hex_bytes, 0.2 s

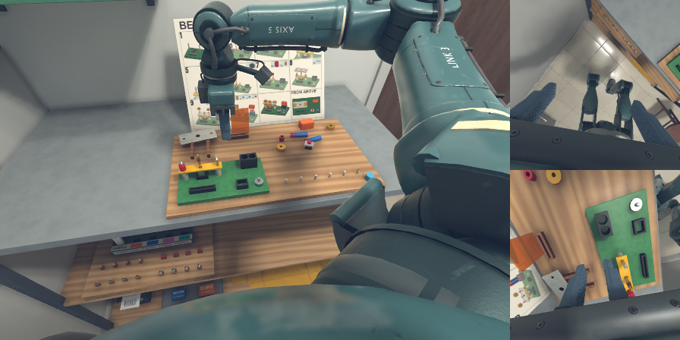R -67 319 439, -1 100 0, 11 0 -99, 26. L -360 101 68, 0 100 0, 76 0 65, 110. Base. Head -40 46. Camera 441, 0 72 70, 100 0 0

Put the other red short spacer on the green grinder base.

9FF6F986A7FD810865C33800800800800800800000800800800800800
